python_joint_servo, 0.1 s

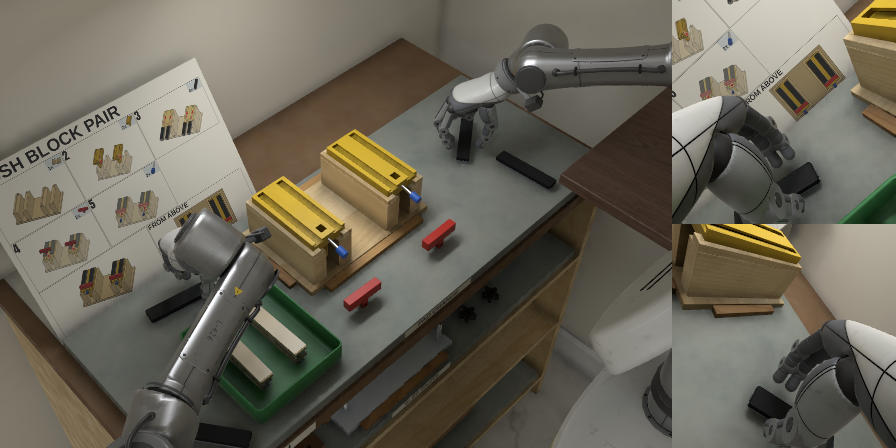R joints 71 87 -81 98 106 -38 -14, 659 -457 59, 0 0 -100, 82 57 0, 38, tips 14 23 134, 26 78 135, 7 78 136, -11 44 71. L joints 69 43 -66 97 47 -71 61, 751 101 59, 0 0 -100, -98 17 0, 37, tips 14 -24 134, 26 -77 136, 7 -78 136, -11 -43 71. Torso joints 644. Base. Camera -17 533 1127, 48 -47 -74, -70 -71 -1
right.servo_j([1.241, 1.510, -1.419, 1.715, 1.848, -0.655, -0.241])
right.gripper.move(0.038)
right.move_thumb(0.014, 0.023, 0.134)
right.move_index(0.026, 0.078, 0.135)
right.move_middle(0.007, 0.078, 0.136)
right.move_ring(-0.011, 0.044, 0.071)
left.servo_j([1.202, 0.744, -1.147, 1.690, 0.825, -1.236, 1.067])
left.gripper.move(0.037)
left.move_thumb(0.014, -0.024, 0.134)
left.move_index(0.026, -0.077, 0.136)
left.move_middle(0.007, -0.078, 0.136)
left.move_ring(-0.011, -0.043, 0.071)
torso.move(0.644)
base.move(0.000, 0.000, 0.000)

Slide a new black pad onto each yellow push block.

right.servo_j([1.218, 1.499, -1.423, 1.712, 1.836, -0.630, -0.241])
right.move_ring(-0.011, 0.044, 0.070)
left.servo_j([1.180, 0.734, -1.155, 1.680, 0.800, -1.218, 1.071])
left.move_thumb(0.015, -0.024, 0.134)
